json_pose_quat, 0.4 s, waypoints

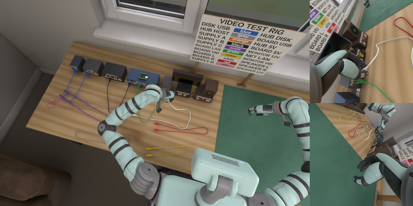R 606 -262 853, 6 0 -100, 0 100 0, 24, tips 13 22 104, 20 58 105, 6 57 105. L 567 221 856, 4 3 -100, -65 76 0, 5, tips 13 -30 105, 21 -46 105, 5 -48 106. Base. Camera 165 187 1792, 36 10 -93, 25 -97 -1
{"right": {"position": [0.606, -0.262, 0.853], "rotation": [0.030, 0.000, 1.000, 0.000], "gripper": 0.024, "thumb": [0.013, 0.022, 0.104], "index": [0.020, 0.058, 0.105], "middle": [0.006, 0.057, 0.105]}, "left": {"position": [0.567, 0.221, 0.856], "rotation": [0.025, -0.347, 0.937, 0.008], "gripper": 0.005, "thumb": [0.013, -0.030, 0.105], "index": [0.021, -0.046, 0.105], "middle": [0.005, -0.048, 0.106]}, "base": [0.000, 0.000, 0.000]}

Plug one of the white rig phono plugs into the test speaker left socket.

{"right": {"position": [0.606, -0.262, 0.852], "rotation": [0.031, 0.000, 1.000, 0.002], "thumb": [0.013, 0.021, 0.104], "middle": [0.005, 0.058, 0.105]}, "left": {"position": [0.575, 0.110, 0.836], "rotation": [0.047, -0.090, 0.995, 0.000], "gripper": 0.000, "thumb": [0.015, -0.050, 0.096], "index": [0.018, -0.037, 0.101], "middle": [0.004, -0.038, 0.101]}, "base": [0.000, -0.001, 0.000]}
